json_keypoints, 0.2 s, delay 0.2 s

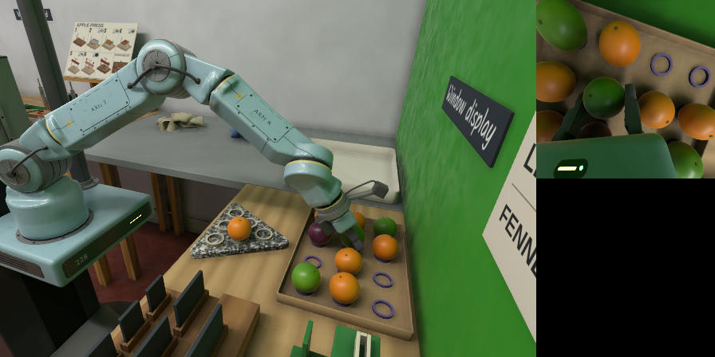R 793 102 44, 56 11 -82, 44 -88 18, 51. Base. Camera 773 -408 426, -29 85 -45, 94 33 2
{"arm": {"points": [725.8, 88.6, 142.3, 777.8, 133.1, 37.6, 809.1, 70.8, 50.6]}, "base": [0.0, 0.0, 0.000]}

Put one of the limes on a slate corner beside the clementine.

{"arm": {"points": [700.8, 59.1, 197.8, 739.4, 124.6, 98.5, 779.7, 67.2, 101.1]}, "base": [0.1, 0.0, 0.000]}
